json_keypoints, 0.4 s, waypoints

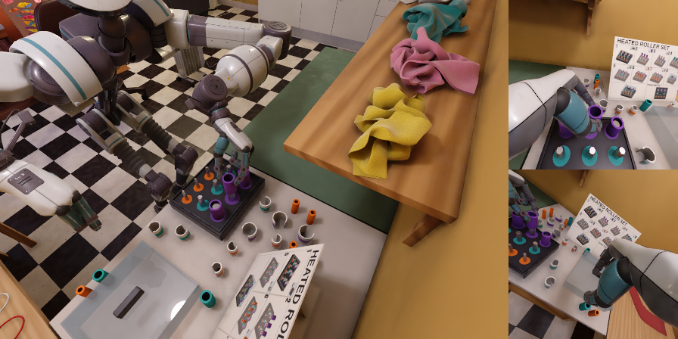R 489 -456 243, 1 -1 -100, 100 0 1, 29, tips 21 24 153, 22 91 155, 9 55 92. L 667 -151 150, 10 -63 -77, -99 -17 1, 19, tips 21 -30 153, 23 -82 155, 9 -56 79. Base. Camera 960 -480 722, -33 53 -78, 87 50 -3
{"right": {"points": [488.8, -455.6, 362.7, 465.2, -456.3, 242.6, 513.8, -456.2, 242.9], "thumb": [21.5, 24.1, 153.2], "index": [21.9, 91.4, 154.5], "middle": [8.9, 54.7, 92.4]}, "left": {"points": [654.7, -75.8, 242.6, 648.0, -154.5, 150.2, 686.2, -148.0, 150.0], "thumb": [21.2, -29.6, 153.0], "index": [23.2, -81.9, 155.2], "middle": [8.9, -55.5, 78.7]}, "base": [0.0, 0.0, 0.000]}

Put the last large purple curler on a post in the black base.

{"right": {"points": [488.7, -455.6, 362.8, 464.9, -456.3, 242.7, 513.7, -456.2, 243.0], "thumb": [21.6, 23.5, 153.3], "index": [22.0, 91.7, 154.5], "middle": [8.9, 54.7, 92.6]}, "left": {"points": [654.0, -76.5, 213.9, 654.7, -154.0, 121.5, 678.1, -150.0, 121.4], "thumb": [22.2, -40.6, 150.9], "index": [24.8, -69.9, 152.3], "middle": [8.9, -55.6, 78.6]}, "base": [0.0, -0.1, 0.000]}
